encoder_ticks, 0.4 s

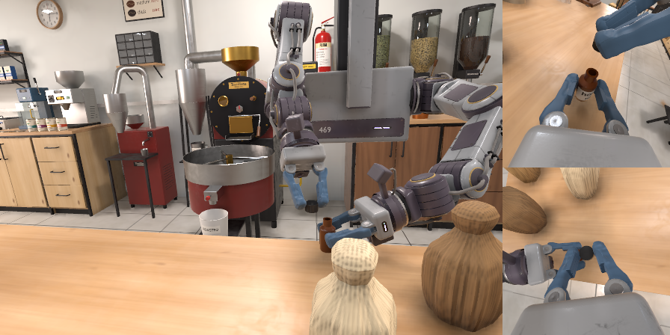R joints 145 -11 -1 106 -13 5 -1, 517 -141 1013, 66 17 -73, 25 -97 0, 20. L joints 89 6 51 61 -23 -17 103, 517 -110 952, 26 -92 -29, -96 -27 0, 23. Torso joints 472. Base. Camera 977 -153 1194, -95 -17 -26, -16 98 -6
3701,1925,2036,3259,1896,2106,2033,20,3065,2114,2630,2745,1791,1853,3218,23,472,0,0,2048

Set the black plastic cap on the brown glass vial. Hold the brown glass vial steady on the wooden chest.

3680,1936,2084,3254,1907,2133,1983,0,3057,2114,2631,2722,1784,1821,3218,0,473,0,0,2048
